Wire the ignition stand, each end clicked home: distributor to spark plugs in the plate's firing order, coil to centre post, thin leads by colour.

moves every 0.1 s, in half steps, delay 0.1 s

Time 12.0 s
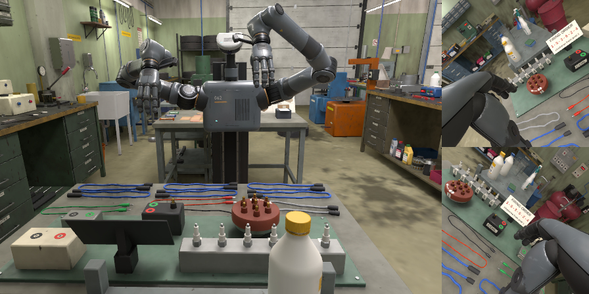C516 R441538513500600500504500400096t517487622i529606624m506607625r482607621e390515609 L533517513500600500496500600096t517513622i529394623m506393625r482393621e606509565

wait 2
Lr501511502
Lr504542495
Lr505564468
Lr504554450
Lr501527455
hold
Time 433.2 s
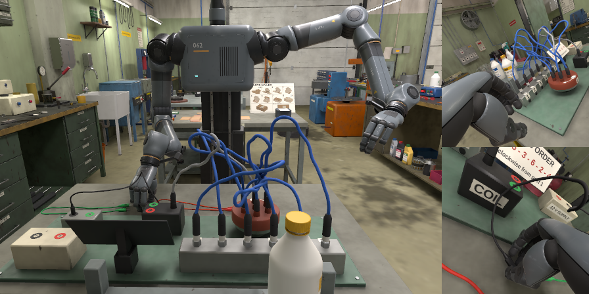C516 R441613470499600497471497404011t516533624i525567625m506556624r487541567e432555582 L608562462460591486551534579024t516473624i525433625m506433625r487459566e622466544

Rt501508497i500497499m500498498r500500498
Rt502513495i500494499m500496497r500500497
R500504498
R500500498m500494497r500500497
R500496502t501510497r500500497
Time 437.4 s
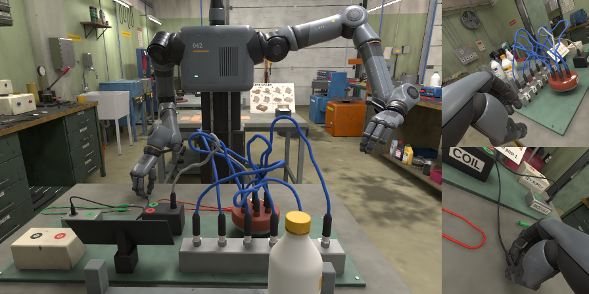C516 R433612498499600497452497413014t516532623i525568624m506558624r486543557e434543608 L608562462460591486551534579024t516473624i525433625m506433625r487459566e621466544

R500462500500498500500i500499500m500505500r500499505
R500466500502492500500i500498500r500497507
R500474498502484498500i500497500m500503500r500498506
R497480495501474496500r500499505
R494484493503468493500
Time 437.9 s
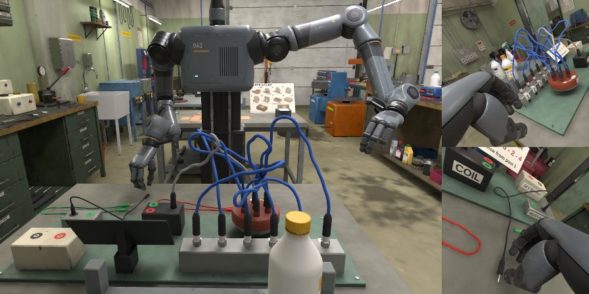C516 R433604498500600498457498410021t516529623i525567624m506565624r487540563e430541609 L608562462460591486551534579024t516473624i525433625m506433625r487459566e621466544

R496488493505464493500
R497490495503464495500r500500501e417474483
R496490493503464495500r500500501
R496492491505464495500
R494494491505466495500
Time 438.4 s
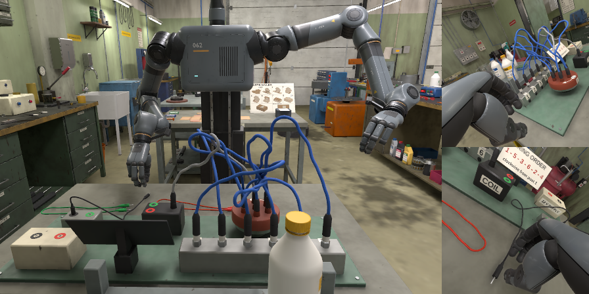C516 R432601497505600502488502401021t516528623i525566624m506566624r487540566e409535606 L608562462460591487551534579024t516473624i525433625m506433625r487459566e622466544

R494496489503466495500
R496496491503464495500
R496496491504464497500
R496496491504464497500
R496498493504464497500
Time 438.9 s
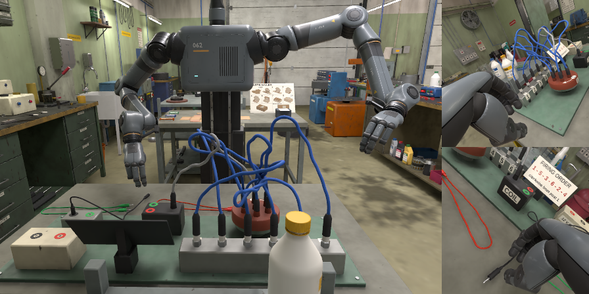C516 R430600495507600507521506402021t516528623i525566624m506566624r487540567e390526595 L608562462460591486551534579024t516473624i525433625m506433625r487459566e622466544

R497498495504464497500
R497498495504464497500
R499498494502464500500
R499498496502466500500
R500498498502466498500
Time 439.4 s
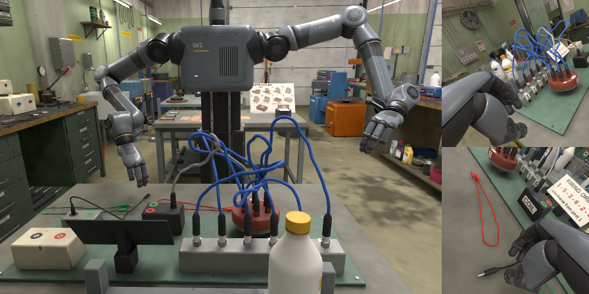C516 R429600494504599512553508416021t516528623i525566624m506566624r487540567e376513580 L608562462460591486551534579024t516473624i525433625m506433625r487459566e622466544

R498498498502464498500
R498498498502464498500
R498500500502464498500
R500500500500464498500
R500500502500464498500
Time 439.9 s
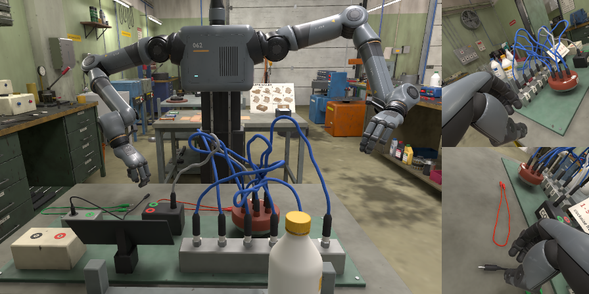C516 R429599493501599514578508438021t516528623i525566624m506566624r487540567e371504567 L608562462460591486551534579024t516473624i525433625m506433625r487459566e622466544

R501500504500464498500
R500500502500464498500
R500502502500464498500
R500504502499464496500
R500506502499464496500
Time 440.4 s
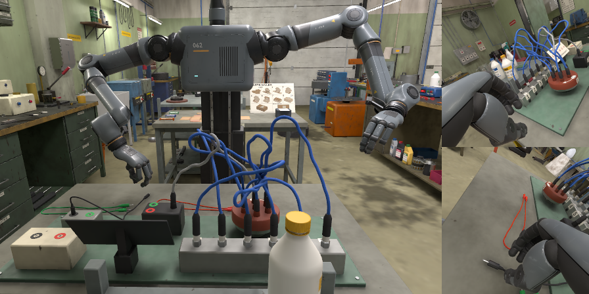C516 R429600494498599513594506467021t516528623i525566624m506566624r487540567e371505561 L608562462460591486551534579024t516473624i525433625m506433625r487459566e622466544

R500506502499464496500
R500508502499464496500
R498508502500464498500
R498510502500464498500
R498512502499466496500
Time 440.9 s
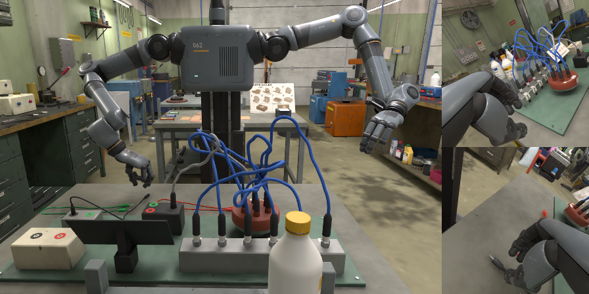C516 R428602494498599511600502500021t516528623i525566624m506566624r487540567e373510555 L608562462460591486551534579024t516473624i525433625m506433625r487459566e622466544

R498512502499474496500
R500512502500482498500
R500508502
hold
hold
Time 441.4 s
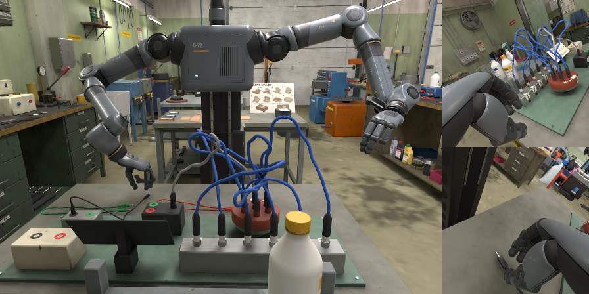C516 R428605495498599510598500522021t516528623i525566624m506566624r487540567e375514552 L608562462460591487551534579024t516473624i525433625m506433625r487459566e622466544

R502504500500514500500
R504510501500528500500e495492513
R507512503502534500500
R507512503502534500500
R507512503500534500500
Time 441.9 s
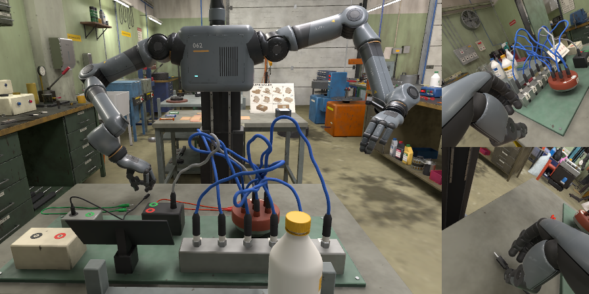C516 R429607495499599511600500505021t516528623i525566624m506566624r487540567e374513554 L608562462460591486551534579024t516473624i525433625m506433625r487459566e622466544

R507512503500534500500
R507512503500534500500
R507514503500530500500
R505522503500518500500
R503530504
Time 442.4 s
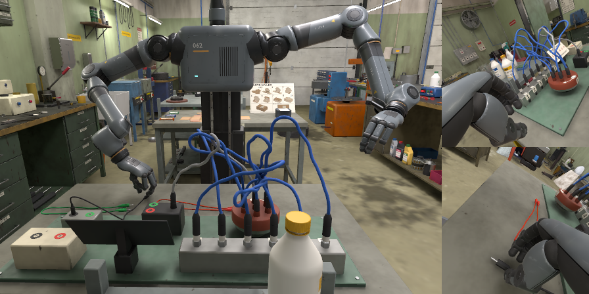C516 R431610496503599511597500474021t516528623i525566624m506566624r487540567e373513560 L608562462460591487551534579024t516473624i525433625m506433625r487459566e621466544

R500524502498502500500
R500514502
R500508502
Ri500500501
hold
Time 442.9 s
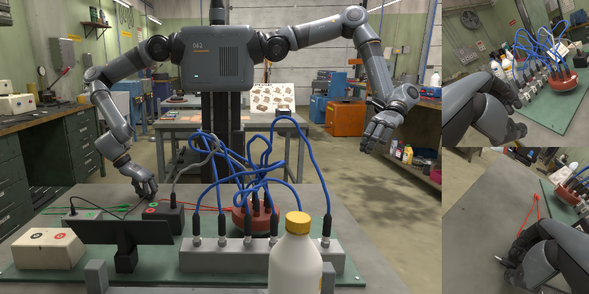C516 R432614496503599510596500471020t516528623i525566624m506565623r487540567e375516560 L608562462460591486551534579024t516473624i525433625m506433625r487459566e622466544

Rm500502502
Rt500502501i500497500m500500502
R497504505t500504500i499494499m500498501
R497504507502500502500i499494500m500497501
Rt500506500i499494500m500496501
Ri500495500m500497501
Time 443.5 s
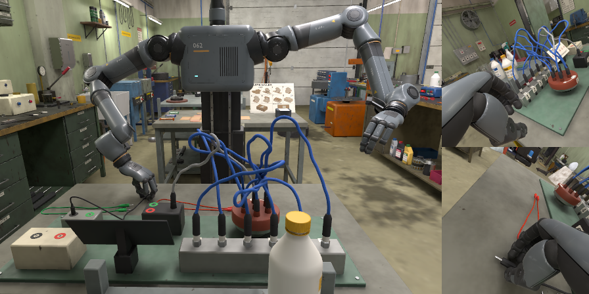C516 R432614496503599510596500471014t516531624i525561625m506562624r487540567e374515561 L608562462460591486551534579024t516473624i525433625m506433625r487459566e622466544

Rt500504500i499494500m500496501
R496506503t501500500i500497500m500496501
Ri500499500m500496501
Ri500500499m500496500
Rt500503499i500497499m500501500
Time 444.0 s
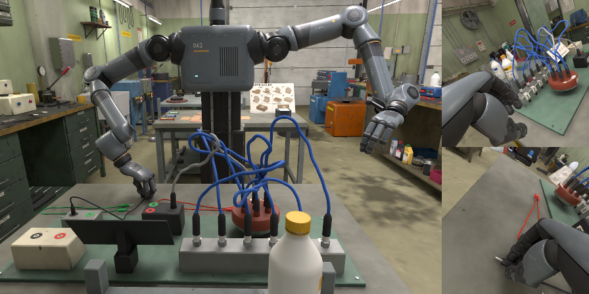C516 R432614497503599510596500471007t517533624i524557625m506557624r487540567e374515561 L608562462460591486551534579024t516473624i525433625m506433625r487459566e622466544

Rt500508498i500494498m500500499r500500499
R496504503t501513496i499492498m500498499r500500497
R498502502t502515495i499491497m500495498
R498498502r500500497
R498496502t502513496r500500497
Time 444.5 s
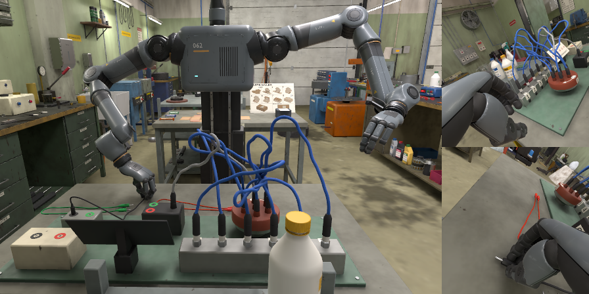C516 R432614497503599511596500471004t516535623i524556625m506556624r487540564e374515561 L608562462460591486551534579024t516473624i525433625m506433625r487459566e621466544

R500488500r500500497
R500480500r500500497
R500462500
R500450500r500501497
R500464502
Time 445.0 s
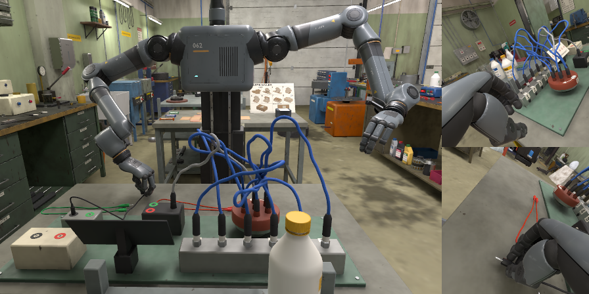C516 R432610497503599511596501471004t516535623i524556625m506556624r487540560e373512561 L608562462460591487551534579024t516473624i525433625m506433625r487459566e621466544

hold
Rr500501498
hold
R500498498
R500482492495500505500
R501466484490502510500
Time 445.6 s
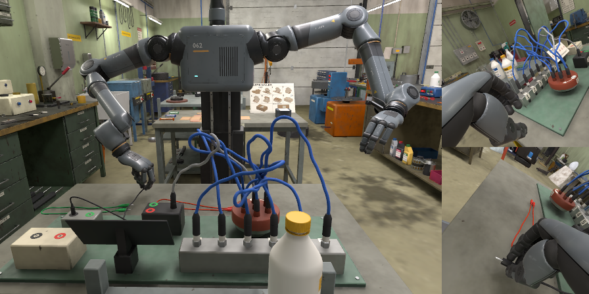C516 R432605497503599511596500471004t516535623i524556625m506556624r487542557e372509562 L608562462460591487551534579024t516473624i525433625m506433625r487459566e621466544

R501466473483506516500
R500474463476508521500
R500478449472510522500
R501480436470510521500
R497484419470508521500
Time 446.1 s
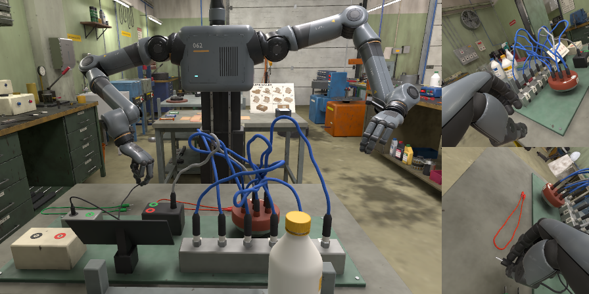C516 R432597488488599494593509465004t516535623i524556625m506556624r487542557e371506563 L608562462460591486551534579024t516473624i525433625m506433625r487459566e621466544

R495488407470506521500
R491490400467504519500
R487492399467504517500
R481490400466502515500
R474488403464500514500
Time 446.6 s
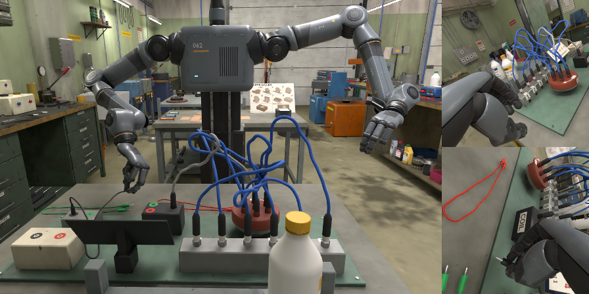C516 R429593462470590468589514456004t516535623i524556625m506556624r487542557e377520559 L608562462460591487551534579024t516473624i525433625m506433625r487459566e621466544

R465488411464496512500
R459488419464494512500
R450486427463494510500
R443484434463492508500
R435484444462490506500
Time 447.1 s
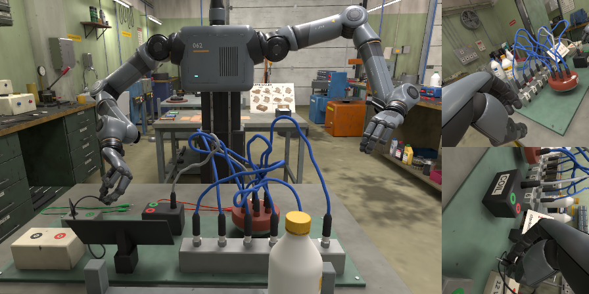C516 R420589438463571440589508455004t516535623i524556625m506556624r487542557e382529555 L608562462460591486551534579024t516473624i525433625m506433625r487459566e621466544

R431484451462490506500
R431486455464488505500
R434490459464488503500
R440494457464488503500
R448502458464486503500
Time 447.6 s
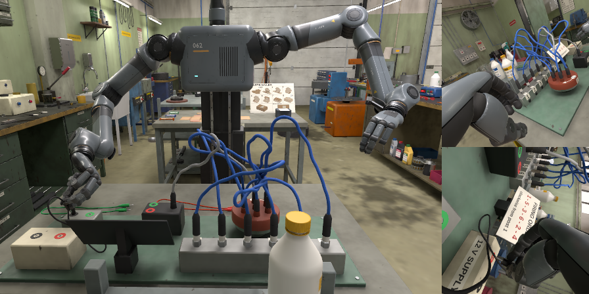C516 R403585423468545417593498464004t516535623i524556625m506556624r487542557e385531554 L608562462460591486551534579024t516473624i525433625m506433625r487459566e621466544

R456510458464486503500
R465516460466488503500
R476518464476492501500
R484518471486496501500
R492510483492498502500
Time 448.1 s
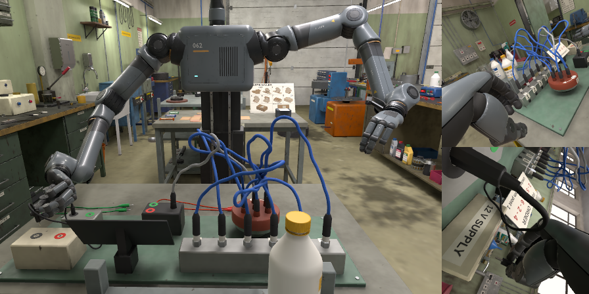C516 R393587412478518404597491476004t516535623i524556625m506556624r487542557e392536540 L608562462460591486551534579024t516473624i525433625m506433625r487459566e621466544

hold
R498500502
R498500502
hold
R500502500
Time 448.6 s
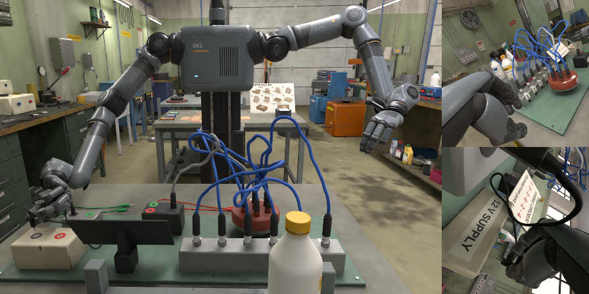C516 R392588410479514403597491478004t516535623i524556625m506556624r487542557e395537536 L608562462460591486551534579024t516473624i525433625m506433625r487459566e621466544

R500508502
R499514504
R499514504
R498512502
R500512500502500500500
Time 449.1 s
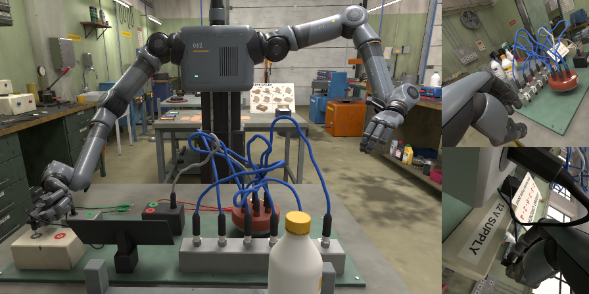C516 R391590411479514403597491478004t516535623i524556625m506556624r487542557e396537535 L608562462460591486551534579024t516473624i525433625m506433625r487459566e621466544

R500514500
hold
R500506502
hold
hold
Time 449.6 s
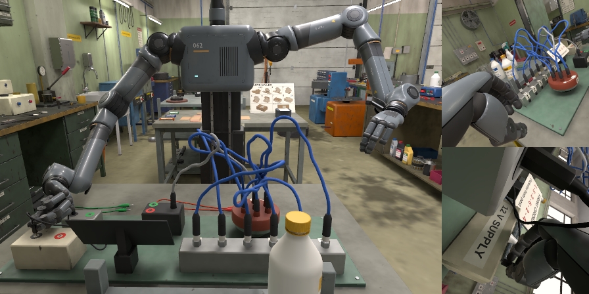C516 R392592410479515403597491478004t516535623i524556625m506556624r487542557e397538534 L608562462460591486551534579024t516473624i525433625m506433625r487459566e622466544

R498502502t503517494i499490496m500494497r500501500
Rt504527488i499484493m500489494r500501501
R496506503t505530486i499482492m500487493
R496512503t504525490i499485494m500489495r500500501
R498516502502500500500t503519493i499488495m500492496
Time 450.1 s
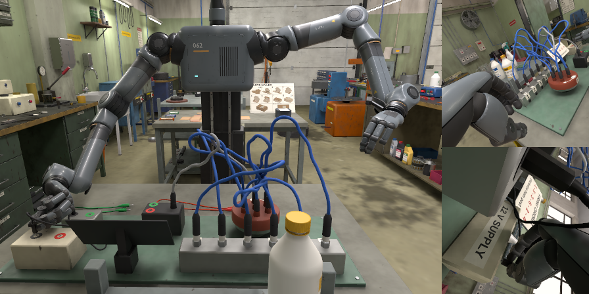C516 R392592411479515403597491478001t516537623i524555625m506555623r486543557e397538534 L608562462460591486551534579024t516473624i525433625m506433625r487459566e622466544

R496518503t503514496i499490497m500494498r500499502
R496520503t502509498i499492498m500496499
R496522503504502499500t502506498i500494498m500498499r500499503
R494522501
Rm500497499r500499503
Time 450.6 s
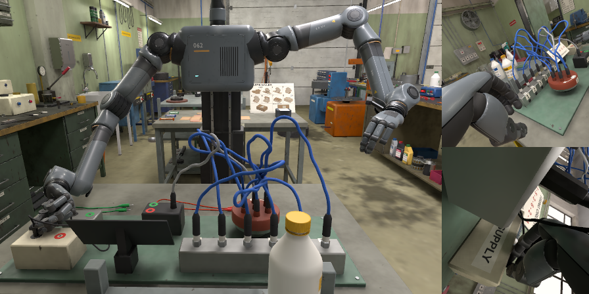C516 R392595411479515403597491478003t515536623i524556625m506556624r487542560e399539532 L608562462460591486551534579024t516473624i525433625m506433625r487459566e622466544

Rt502507498
Rr500499502
hold
R496506501500500502500
R498500500500500500500
R498496498
R498496500500500500500
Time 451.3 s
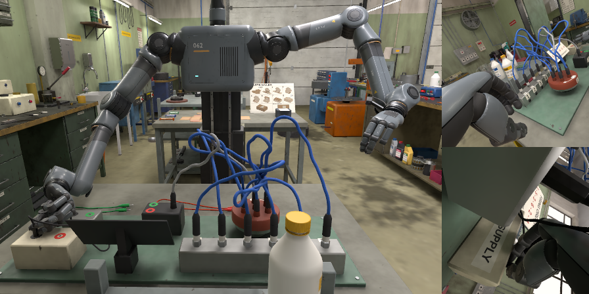C516 R392595411479515403597491478004t516535623i524556625m506556624r487540563e399539532 L608562462460591486551534579024t516473624i525433625m506433625r487459566e622466544

R498496500
hold
hold
R498502500t500505499i500496499m500498499
R498504500t500502500i500499500m500499500
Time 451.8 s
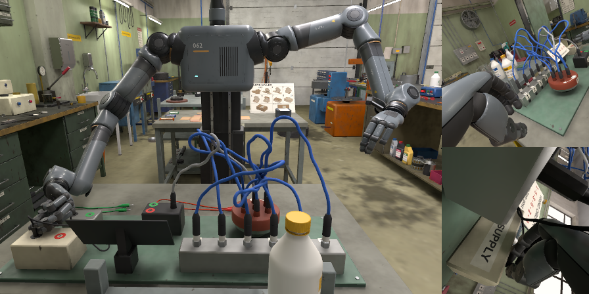C516 R392594411479515403597491478004t516535623i524556625m506556624r487540563e399539533 L608562461460591487551534579024t516473624i525433625m506433625r487459566e621466544

Rt500499500i500501500m500501500
R498500502t500499500m500502500
R500496510t500498500i500502500m500502500
R503490524t500497500i500502500m500503500e474496540
R509478545t500494500i501507500m500506500r500500501e463494567
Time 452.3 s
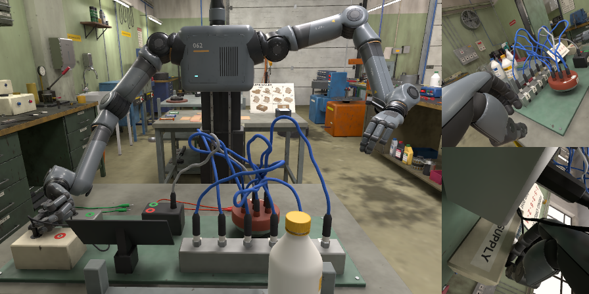C516 R392594412479515403597491477007t516534624i524557625m506558625r487540563e398539534 L608562461460591487551534579024t516473624i525433625m506433625r487459566e621466544

R515464560t501494500i501509499m500508500r500500502
R516458566t501496500i501507499r500500503
R517460562
R512476536r500500502
R504492511
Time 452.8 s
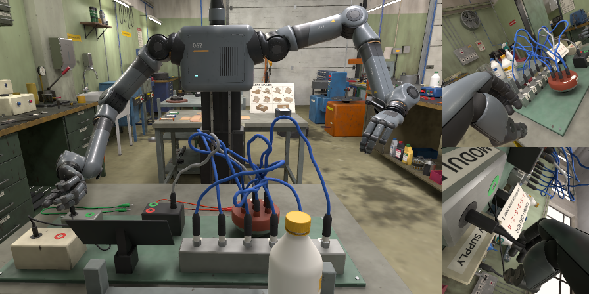C516 R395586427479515404597491477022t517528624i525566625m506566625r487540566e389537555 L608562462460591486551534579024t516473624i525433625m506433625r487459566e622466544

hold
hold
R509490512504500501500i500499500m500499500
R518480529512502500500
R523478530522504497500
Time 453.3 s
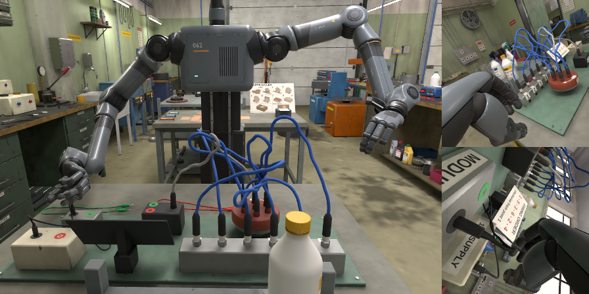C516 R396584429479516404597491477022t517528624i525566625m506566625r487540567e388536559 L608562461460591487551534579024t516473624i525433625m506433625r487459566e622466544

R523480520530506496500
R524484515533508493500
R528484515533510491500
R532484518533510491500
R537482521532510489500
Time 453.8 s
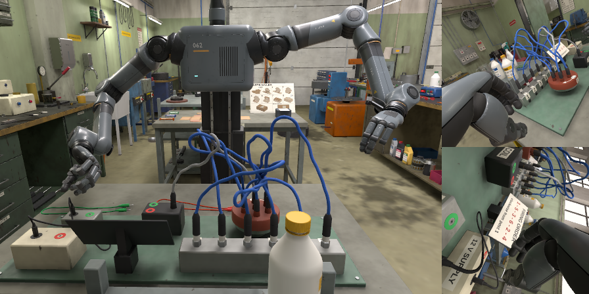C516 R402580435474542413595494469021t517527624i525565624m506565625r487540567e382528566 L608562462460591487551534579024t516473624i525433625m506433625r487459566e622466544

R541482522532510487500
R545482521532512485500
R550484522531512483500
R554484525529514484500
R561482526527516484500e503508495
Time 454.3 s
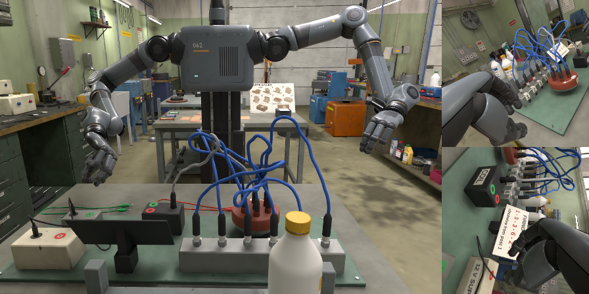C516 R413576442472568432590494457021t517527624i525565624m506565625r487540567e376519563 L608562462460591486551534579024t516473624i525433625m506433625r487459566e622466544

R567482529525518483500
R574482530525518481500
R574484530523520481500
R576488529521522481500
R576492529519524482500
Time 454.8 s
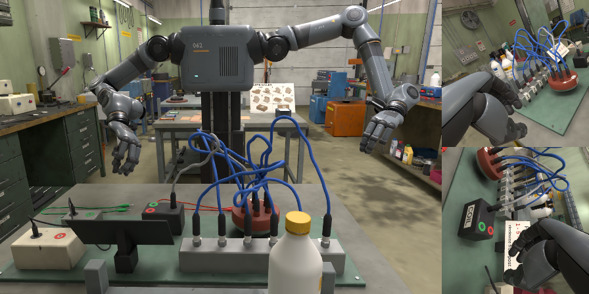C516 R432572450476586455580492441021t517527624i525565624m506565625r487540567e379525562 L608562462460591486551534579024t516473624i525433625m506433625r487459566e622466544

R578494531516524480500
R578498531516526480500
R578504531515528483500
R578506529513528483500
R578512529513530483500
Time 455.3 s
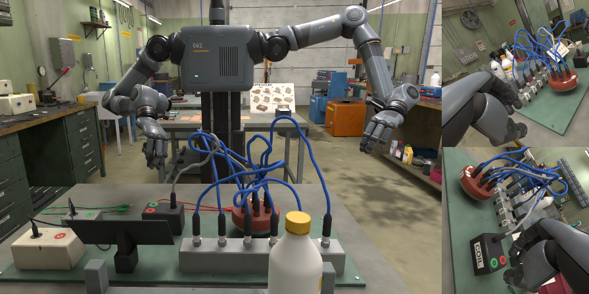C516 R453571459483595475562490422021t517527624i525565624m506565625r487540567e392540560 L608562462460591486551534579024t516473624i525433625m506433625r487459566e622466544

R579516528511530485500
R579522528509530486500
R579526528509530486500
R581534528509532486500
R583540528507532486500
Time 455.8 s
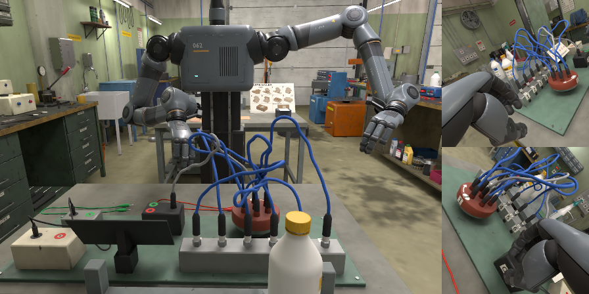C516 R475575467493599488536491407021t517527624i525565624m506565625r487540567e412553560 L608562462460591487551534579024t516473624i525433625m506433625r487459566e622466544

R583548528507532486500
R581552526505532487500
R577556525505534487500e548508496
R572556522505534487500e520502469
R561558518505532487500e513502463
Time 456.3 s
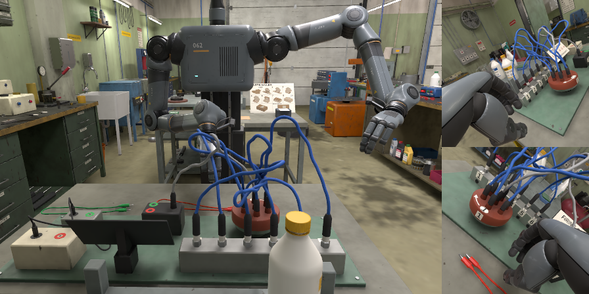C516 R498588475503600495505495400021t517527624i525565624m506565625r487540567e431558563 L608562462460591486551534579024t516473624i525433625m506433625r487459566e622466544

R550560514503532487500e524502479
R535554509502524491500e528502496
R522540506503514493500e521502504
R507522505501508496500
R500508502
